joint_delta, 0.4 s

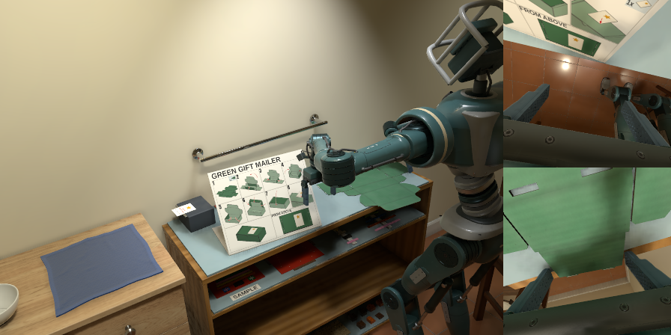R joints 66 27 -93 73 62 -89 -31, 498 -227 783, -5 -37 -93, 99 -13 -1, 110. L joints 76 95 -88 127 84 -80 32, 301 399 935, 0 0 -100, 0 -100 0, 110. Torso joints 420. Base. Camera -778 1233 1765, 79 -42 -46, -50 -86 -7

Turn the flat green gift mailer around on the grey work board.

R496497498493496506500490 L500498500498500499501500 B500500500
